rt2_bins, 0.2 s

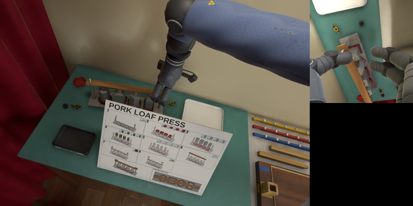R 728 -236 1019, 1 0 -100, -95 32 0, 32, tips 0 -28 158, 15 26 160, -15 26 160. Base. Camera 284 -190 1608, 56 -2 -83, 16 -98 13

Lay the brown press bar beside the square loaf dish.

0 136 153 125 128 128 144 203 128 128 128 128 128 128 128 128 128 128 128 128
